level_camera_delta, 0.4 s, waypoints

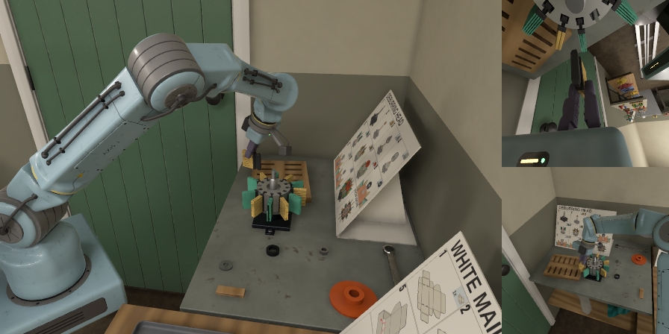R -9 431 880, -33 92 22, -54 1 -84, 9. Camera 606, -1 47 88, 100 1 0

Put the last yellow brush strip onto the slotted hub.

R502517453499455501491
